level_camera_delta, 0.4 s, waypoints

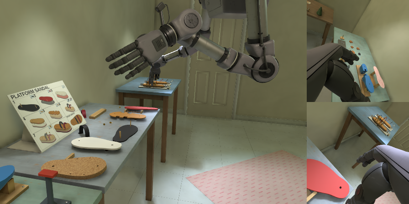R -4 317 1699, -5 99 -10, -7 9 99, 96, tips 15 -12 123, 26 105 124, 5 106 125, -11 40 66, -27 38 60. L -96 51 690, -84 45 29, 22 -21 95, 96, tips 15 12 123, 26 -105 124, 5 -106 125, -16 -106 122, -40 -102 103. Base. Camera 526, 1 26 97, 100 -3 0

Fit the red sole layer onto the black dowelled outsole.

R500501499500500500500t500500500r500499501l500500500 L500500499500500500500 B511457528
